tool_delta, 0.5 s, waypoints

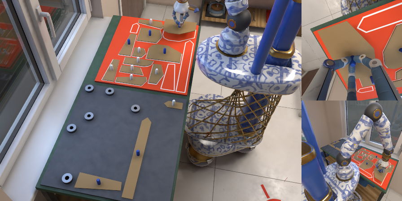R 173 1139 1483, 0 100 -1, -86 0 -51, 9, tips 0 -10 146, 12 6 146, -12 7 146. Base. Camera 1233, 0 78 62, 100 0 0

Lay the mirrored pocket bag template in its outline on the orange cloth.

R498498539500499498491t500513493i479491487m522491487 B500500500
